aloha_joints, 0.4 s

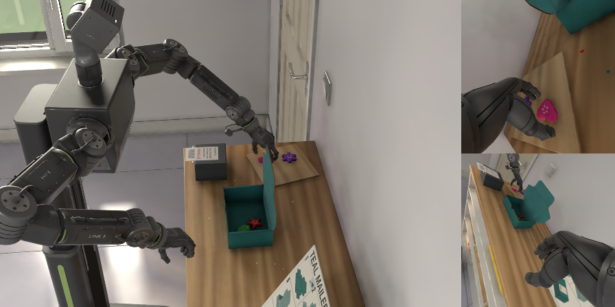R joints 51 112 -82 143 85 -22 -14, 298 -299 217, 4 4 -100, 74 67 5, 36, tips 13 15 104, 17 64 105, 4 63 105, -11 64 102, -23 66 92. L joints 43 66 -77 87 61 -21 -5, 507 372 34, 11 18 -98, -84 55 1, 62, tips 12 -2 105, 20 -76 106, 5 -77 105, -8 -34 56, -18 -33 50. Torso joints 894. Base. Camera 548 -1411 1397, -7 79 -60, 100 8 -2
[0.745, 1.155, -1.340, 1.522, 1.066, -0.371, -0.087, 0.77, 0.012, -0.002, 0.105, 0.020, -0.076, 0.106, 0.005, -0.077, 0.105, -0.008, -0.034, 0.056, -0.018, -0.033, 0.050, 0.883, 1.952, -1.425, 2.495, 1.480, -0.389, -0.243, 0.45, 0.013, 0.015, 0.104, 0.017, 0.064, 0.105, 0.004, 0.063, 0.105, -0.011, 0.064, 0.102, -0.023, 0.066, 0.092, 0.894, 0.000, 0.000, 0.000]

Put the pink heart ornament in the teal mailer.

[0.727, 1.121, -1.347, 1.470, 1.063, -0.338, -0.100, 0.77, 0.013, -0.003, 0.105, 0.020, -0.077, 0.106, 0.005, -0.077, 0.105, -0.008, -0.034, 0.056, -0.018, -0.033, 0.051, 0.883, 1.948, -1.423, 2.494, 1.478, -0.391, -0.238, 0.45, 0.012, 0.014, 0.105, 0.017, 0.063, 0.105, 0.004, 0.063, 0.105, -0.011, 0.063, 0.102, -0.023, 0.066, 0.092, 0.894, 0.000, 0.000, 0.000]
